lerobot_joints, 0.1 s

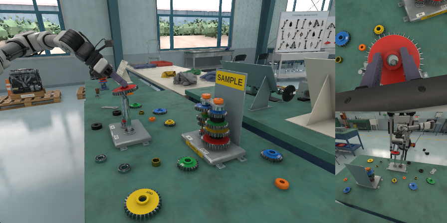R joints -63 103 78 140 114 66 -68, 685 -105 244, 66 -25 -71, -34 -94 1, 32. Torso joints 641. Base. Camera 382 -800 389, 56 75 -35, 79 -61 -3
{"j1.pos": -62.9, "j2.pos": 103.2, "j3.pos": 78.4, "j4.pos": 140.0, "j5.pos": 113.5, "j6.pos": 65.7, "j7.pos": -68.5, "grip.pos": 29, "t1.pos": 641.0, "forward.pos": 0.0, "left.pos": 0.0, "turn_left.pos": 0.0}

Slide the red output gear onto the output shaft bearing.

{"j1.pos": -63.7, "j2.pos": 102.2, "j3.pos": 79.4, "j4.pos": 140.5, "j5.pos": 114.9, "j6.pos": 64.3, "j7.pos": -67.1, "grip.pos": 0, "t1.pos": 641.2, "forward.pos": 0.0, "left.pos": -0.1, "turn_left.pos": 0.0}
